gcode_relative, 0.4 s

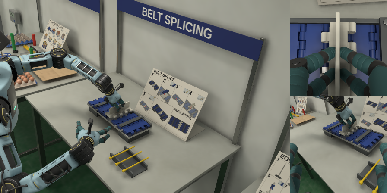R 451 -262 263, 30 92 -26, 94 -34 -11, 112, tips 19 -66 131, 19 66 131, -19 66 131, -19 -66 131. L 650 119 122, 44 20 -87, 40 -92 0, 0, tips 18 7 130, 19 -9 131, -19 -8 131, -19 7 131. Base. Camera 333 -1264 1003, 28 82 -49, 96 -29 6

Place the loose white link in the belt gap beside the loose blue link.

T2 G91 G1 X-0.8 Y1.6 Z0.1
